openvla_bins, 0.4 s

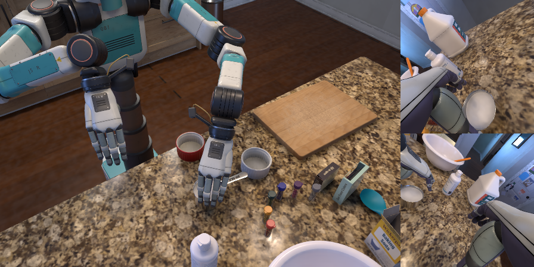R -201 20 784, 1 69 72, 31 69 -66, 93, tips 15 -10 122, 21 103 119, 4 105 123, -13 106 120, -28 101 98. L 22 130 842, 1 70 72, 28 -69 67, 93, tips 15 10 122, 21 -103 119, 4 -105 123, -13 -106 119, -28 -102 98. Camera 774, -1 -70 -71

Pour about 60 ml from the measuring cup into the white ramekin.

128 128 128 128 128 128 255 128 128 128 128 128 128 128 128 128 128 128 128 128 128 128 129 152 152 128 128 128 255 128 128 128 128 128 128 128 128 128 128 128 128 128 128 128
